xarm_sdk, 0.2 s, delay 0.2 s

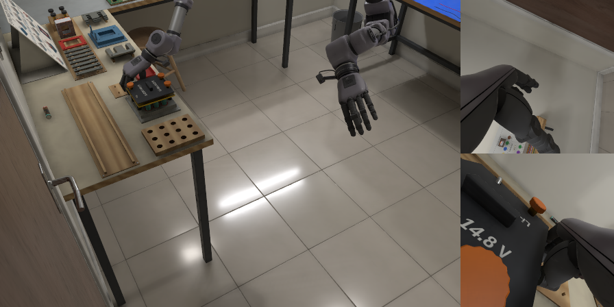R 250 -528 825, 13 -20 -97, 77 -60 23, 22, tips 15 28 124, 22 66 125, 5 65 125, -11 40 67, -27 38 60. L 480 332 1040, 34 53 -78, -92 2 -39, 96, tips 15 12 123, 26 -105 124, 5 -106 125, -16 -106 122, -40 -102 103. Base. Camera 1427 305 1778, -68 -25 -69, -32 95 -2
right.set_servo_cartesian([249.6, -528.4, 824.7, 166.9, 4.5, 51.1])
right.set_gripper_position(199)
right.move_thumb(15.3, 28.2, 124.3)
right.move_index(22.2, 66.1, 125.5)
right.move_middle(5.0, 65.4, 125.1)
right.move_ring(-11.3, 40.1, 66.6)
right.move_little(-27.0, 37.6, 59.6)
left.set_servo_cartesian([480.2, 332.1, 1039.8, -153.6, 29.6, -77.5])
left.set_gripper_position(850)
left.move_thumb(15.0, 12.0, 123.1)
left.move_index(25.9, -105.4, 124.4)
left.move_middle(5.0, -106.2, 125.3)
left.move_ring(-16.1, -106.3, 121.7)
left.move_little(-39.7, -102.0, 103.2)
base.move(0.0, 0.0, 0.0)

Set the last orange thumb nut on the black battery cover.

right.set_servo_cartesian([248.6, -530.0, 830.1, 167.0, 4.5, 51.0])
right.set_gripper_position(38)
right.move_thumb(16.2, 40.5, 120.4)
right.move_index(22.1, 59.3, 123.7)
right.move_middle(5.0, 60.4, 123.3)
right.move_ring(-11.3, 40.0, 63.6)
right.move_little(-27.0, 37.6, 57.6)
left.set_servo_cartesian([480.4, 331.9, 1039.8, -153.6, 29.6, -77.5])
base.move(0.1, 0.0, 0.0)
